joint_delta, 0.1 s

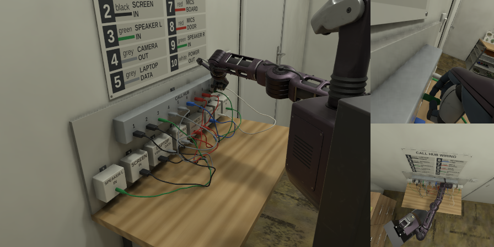R joints 101 -21 -104 14 -104 71 -86, 694 84 1063, 28 30 -91, 68 -73 -3, 0, tips 9 30 90, 15 47 93, 6 37 53, -8 37 47, -18 35 42. Torso joints 626. Base. Camera -424 430 1422, 90 -18 -40, -21 -98 -5

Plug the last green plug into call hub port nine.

R503519515544480505522500t500499500i500499500m500500500r500500500l500500500 B500500500
